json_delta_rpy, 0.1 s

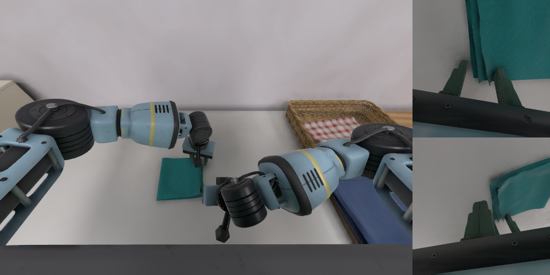R 366 -25 61, 41 23 -88, -9 97 21, 0. L 507 29 17, 1 3 -100, 23 97 4, 43. Base. Head 0 50. Camera 192 0 544, 64 0 -77, 0 -100 0

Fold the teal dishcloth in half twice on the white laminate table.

{"right": {"position": {"x": 0.5, "y": 1.6, "z": -1.2}, "rotation": {"roll": 2.2, "pitch": -0.2, "yaw": -0.5}, "grip": 0.04}, "left": {"position": {"x": 1.3, "y": 0.4, "z": 0.1}, "rotation": {"roll": 0.1, "pitch": 0.0, "yaw": 2.0}}}
